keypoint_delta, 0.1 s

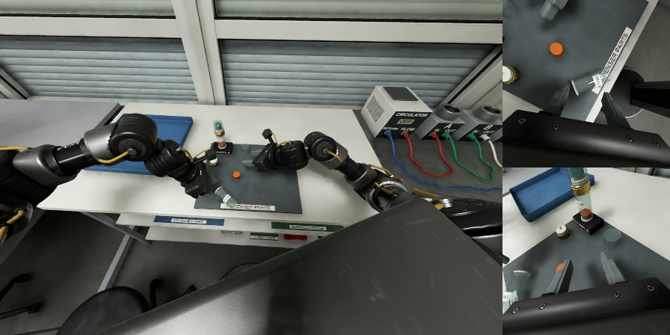R -5 514 437, -67 59 45, 56 0 83, 51. L -126 505 290, 40 91 11, 24 0 -97, 59. Head -20 53. Camera 1390, 0 80 60, 100 0 0

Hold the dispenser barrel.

R500500500 L517494506468510482489511486 E501500
